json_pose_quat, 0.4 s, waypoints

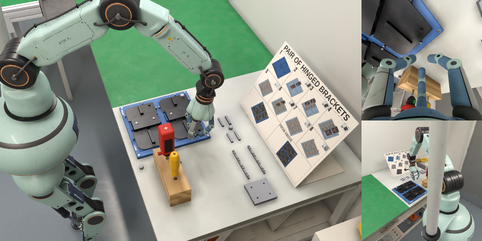R 475 -213 867, -21 -5 -98, 23 -97 -1, 28, tips 0 -22 147, 19 11 146, -19 11 147. Base. Camera 119 -1044 1927, 23 63 -74, 94 -35 -1
{"arm": {"position": [0.475, -0.213, 0.867], "rotation": [0.010, 0.987, 0.115, -0.110], "gripper": 0.028, "thumb": [0.000, -0.022, 0.147], "index": [0.019, 0.011, 0.146], "middle": [-0.019, 0.011, 0.147]}, "base": [0.000, 0.000, 0.000]}

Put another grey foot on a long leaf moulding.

{"arm": {"position": [0.460, -0.231, 0.864], "rotation": [0.041, 0.974, -0.172, -0.143]}}
